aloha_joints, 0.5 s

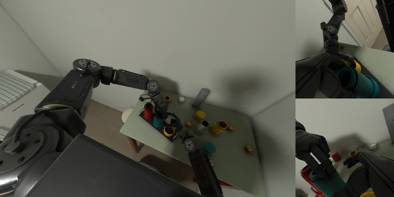R joints -6 15 -29 105 50 -24 36, 429 33 106, 7 94 -35, 100 -7 0, 76, tips 13 -5 105, 20 83 105, 5 84 105, -9 34 55, -18 33 48. L joints 82 38 -110 96 120 -50 -75, 432 80 131, 0 0 -100, 41 91 0, 51, tips 10 -7 104, 21 -71 105, 7 -71 105, -8 -36 47, -18 -35 42. Torso joints 874. Base. Head 23 52. Camera 123 30 678, 57 24 -78, 39 -92 0
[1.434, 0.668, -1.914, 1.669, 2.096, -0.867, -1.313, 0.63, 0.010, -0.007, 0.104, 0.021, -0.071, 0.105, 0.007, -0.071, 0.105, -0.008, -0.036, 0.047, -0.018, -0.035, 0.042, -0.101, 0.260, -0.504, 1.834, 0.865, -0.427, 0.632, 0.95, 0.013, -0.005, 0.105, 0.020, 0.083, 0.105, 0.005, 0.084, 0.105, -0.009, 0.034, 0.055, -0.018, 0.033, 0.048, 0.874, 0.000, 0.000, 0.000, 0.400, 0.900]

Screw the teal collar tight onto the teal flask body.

[1.436, 0.668, -1.914, 1.671, 2.095, -0.867, -1.311, 0.45, 0.016, -0.046, 0.094, 0.019, -0.052, 0.102, 0.005, -0.051, 0.100, -0.008, -0.036, 0.047, -0.018, -0.035, 0.042, -0.109, 0.313, -0.489, 1.871, 0.907, -0.431, 0.636, 0.95, 0.013, -0.005, 0.104, 0.020, 0.083, 0.105, 0.005, 0.084, 0.105, -0.009, 0.034, 0.055, -0.018, 0.033, 0.049, 0.874, 0.000, 0.000, 0.000, 0.400, 0.900]
